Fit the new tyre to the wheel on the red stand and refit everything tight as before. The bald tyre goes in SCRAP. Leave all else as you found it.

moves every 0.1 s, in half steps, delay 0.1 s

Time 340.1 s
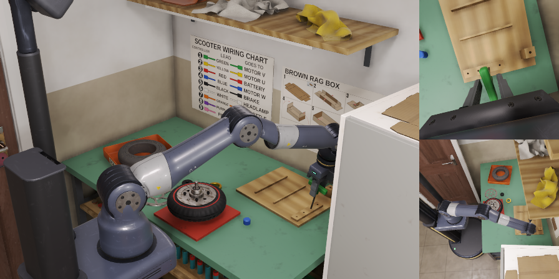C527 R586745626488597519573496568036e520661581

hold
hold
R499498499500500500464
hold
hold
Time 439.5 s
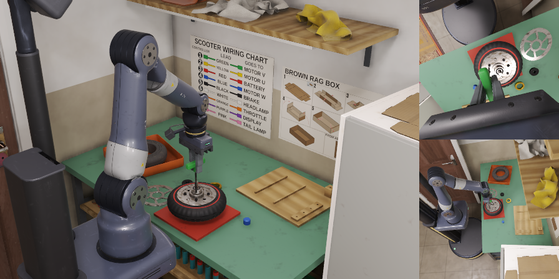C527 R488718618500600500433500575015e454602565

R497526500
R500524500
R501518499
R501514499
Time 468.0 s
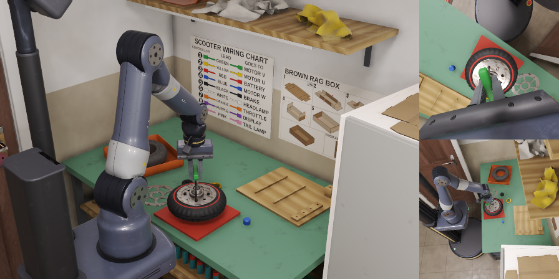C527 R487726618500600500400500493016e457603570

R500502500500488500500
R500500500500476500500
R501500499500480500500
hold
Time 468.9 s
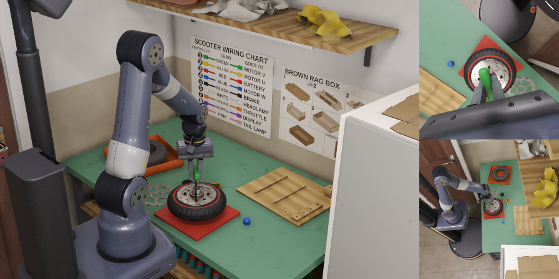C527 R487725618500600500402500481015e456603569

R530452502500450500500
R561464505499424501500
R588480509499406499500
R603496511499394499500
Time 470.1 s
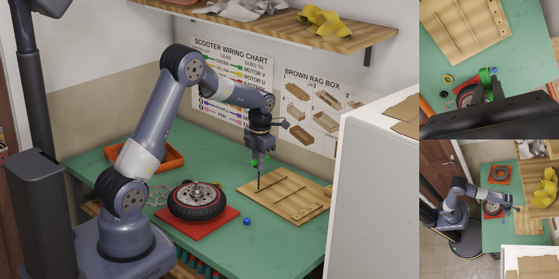C527 R543722625499600500568500427015e488620581

R606522511500386497500
R606522511499386499500
R603524511500388500500
R600526511501392499500
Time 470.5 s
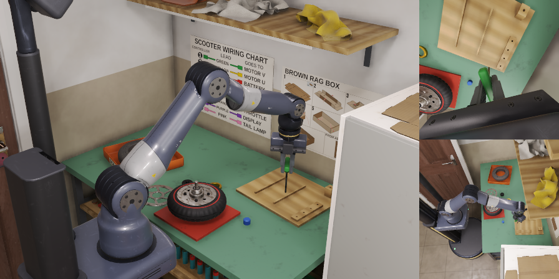C527 R564726628500600500600500493015e500631584

R590528509501400499500
R564530508500422497500
R535530505500448497500
R513516502501474499500
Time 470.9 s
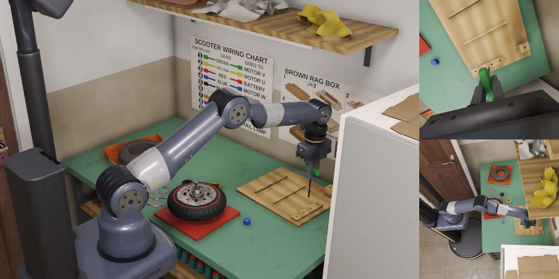C527 R583733630499600500580501560015e513651588

hold
hold
hold
hold
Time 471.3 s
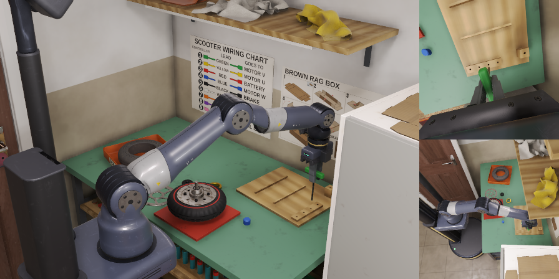C527 R585735630500600500572500569015e514654588

hold
hold
R497498500
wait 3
R497508497
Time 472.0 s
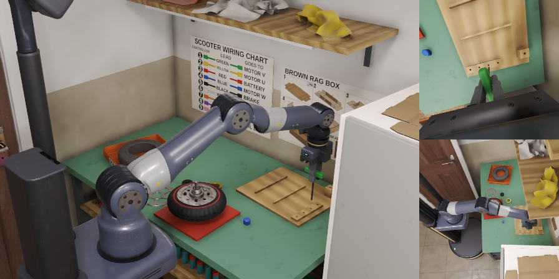C527 R584735630500600500572500569015e514654588

R499516496
R500522497
R499524499
R499524499499500499500
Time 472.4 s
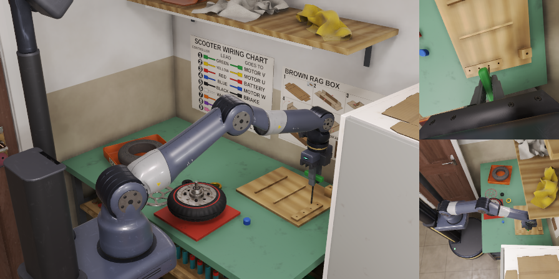C527 R584739630500600500572500569015e514655588

R499522499
R499518499
R499514499
hold
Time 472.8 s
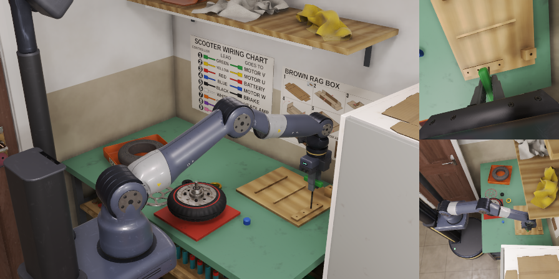C527 R584744630500600500572500569015e515657589

hold
hold
hold
R501504493510500504500
R504508490518500510500
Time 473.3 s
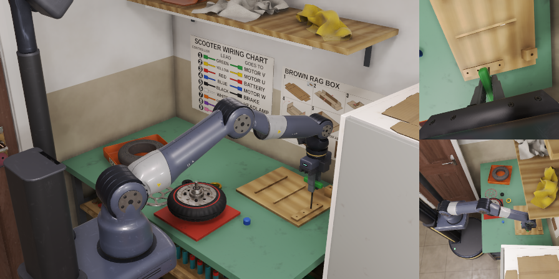C527 R584745630500600500572500569015e516658588

R504506490
R500502497504500501500
hold
hold
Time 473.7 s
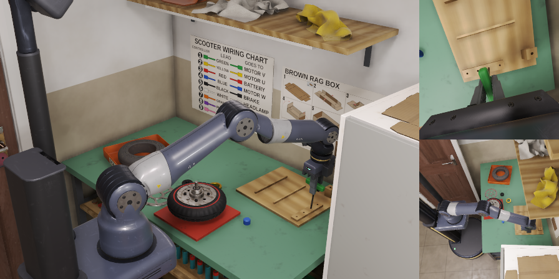C527 R585746628495600508572498569015e517658586

R497500500500500500525
hold
hold
hold
hold
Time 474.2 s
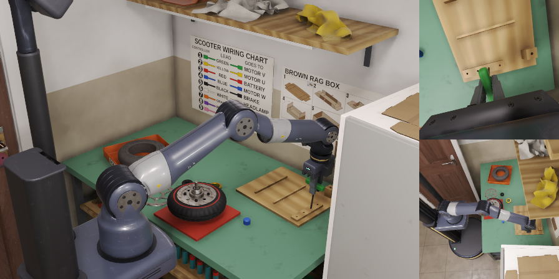C527 R585746629496600508572498569015e517658586

hold
hold
hold
hold
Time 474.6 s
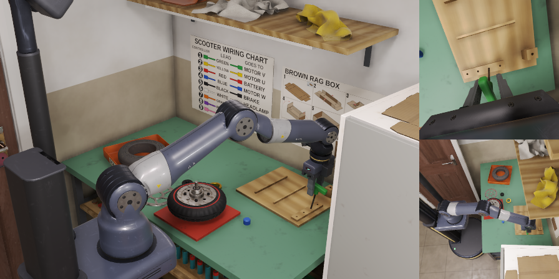C527 R585746629496600508572498569039e517658586

hold
R500482497507522499540
R500466497514546497540
R499462493521564496540
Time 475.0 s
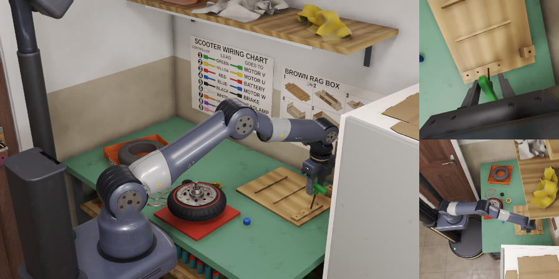C527 R585744629497599512580495560046e517656585

R499470490525576497540
R499476487530580502533
R497480489531580506500
R499482487535580510500
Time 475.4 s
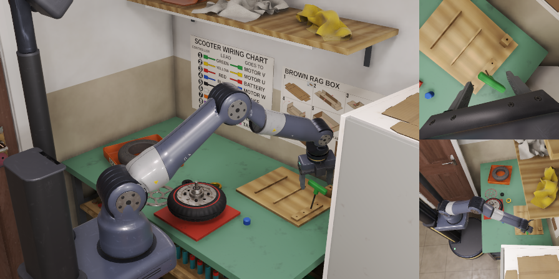C527 R585738627509595529599488506082e512642579

R497482489538578513500
R496480484541576516500
R496478482539570517500
R496478476535558516500
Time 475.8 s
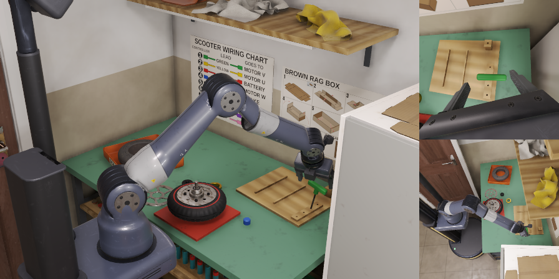C527 R585734624522586546585506448092e508634572

R493480476528542514500
R493486482517524509500
hold
hold
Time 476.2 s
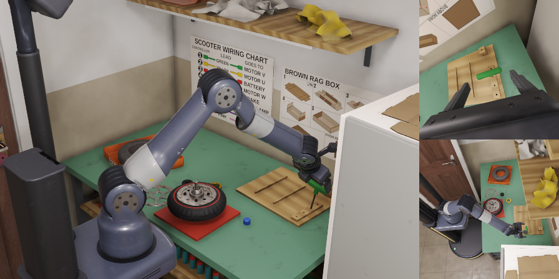C527 R584731620529580553567523430092e506629567

hold
R501514510499494496500
R504530518499490493500
R507538524500492494500
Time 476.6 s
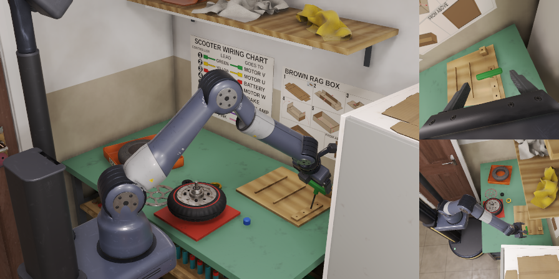C527 R584733621529580553570521431092e506629568

R511536526500496497500
R511532523
R510526518
R507518513
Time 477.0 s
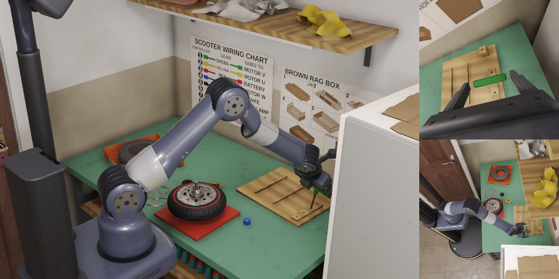C527 R587741626528579554572520433092e511636572

R503510509
hold
hold
hold
R499498499500500500460
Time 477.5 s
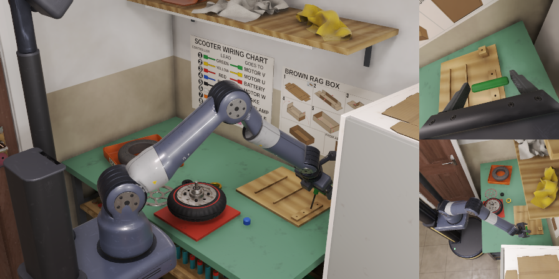C527 R588743628529579554572520433092e512639573

R499498499500500500460
R499498499500500500460
R499498499500500500460
R499498499500500500460
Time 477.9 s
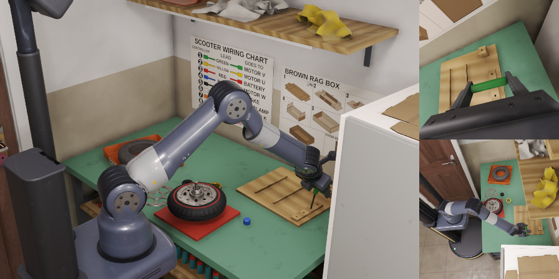C527 R588743628529579554572520433072e512639573

R499498499500500500490
R499498499500500500490
R499498499500500500490
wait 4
R499494499
R499490496
R499484496
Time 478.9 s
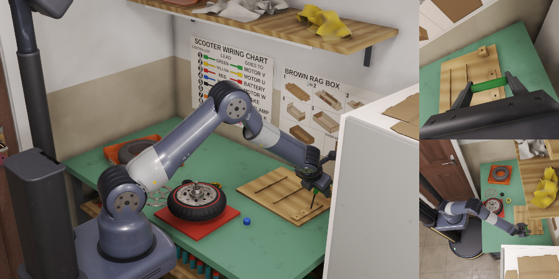C527 R588742628528579554572520433071e512639573

R499480499497500497500
R491474511482500490500
R483470528465500484500
R484466527470502484500
